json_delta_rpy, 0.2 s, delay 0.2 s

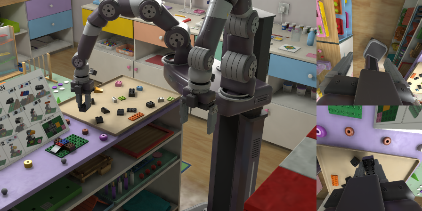R 388 -446 847, -2 0 -100, 64 -77 -1, 30. L 302 280 1075, 0 0 -100, 30 -95 0, 94. Base. Camera 1082 1265 1777, -48 -75 -45, -85 53 1

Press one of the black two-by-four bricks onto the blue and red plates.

{"right": {"position": {"x": 35.8, "y": 32.8, "z": 2.2}, "rotation": {"roll": -0.3, "pitch": 0.4, "yaw": -3.9}, "grip": 0.20}, "left": {"position": {"x": -0.1, "y": 0.3, "z": 0.0}}}
